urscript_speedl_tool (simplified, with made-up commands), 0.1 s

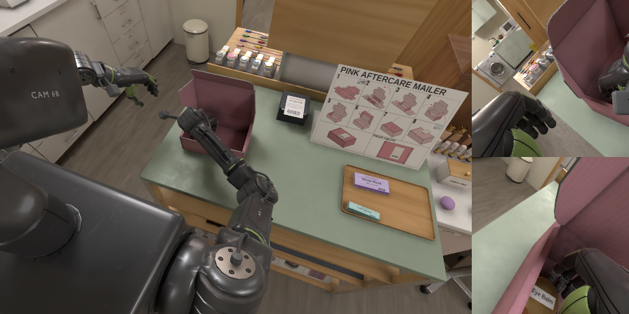R -94 710 572, 0 100 1, 25 -1 97, 46, tips 15 14 124, 21 78 125, 4 73 125, -12 70 121, -28 72 109. L -267 546 587, 12 98 13, -65 18 -73, 42, tips 15 -19 124, 21 -76 125, 4 -75 125, -13 -75 122, -27 -78 110. Base. Camera 1580, 5 83 55, 100 -5 0

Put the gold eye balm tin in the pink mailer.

right: speedl(in_tool([0.000, 0.000, 0.000, 0.00, 0.00, 0.00]), a=5)
right: rq_move(117)
right: set_thumb([-0.001, -0.015, -0.001])
right: set_index([-0.001, 0.024, 0.000])
right: set_middle([-0.005, 0.022, 0.000])
right: set_ring([0.000, 0.020, 0.000])
right: set_little([0.000, 0.020, 0.000])
left: speedl(in_tool([0.000, 0.000, 0.000, 0.00, 0.00, 0.00]), a=5)
left: rq_move(144)
left: set_thumb([0.000, 0.000, 0.000])
left: set_index([0.000, 0.000, 0.000])
left: set_middle([0.000, 0.000, 0.000])
left: set_ring([0.000, 0.000, 0.000])
left: set_little([0.000, 0.000, 0.000])
set_base([0.000, 0.000, 0.00])
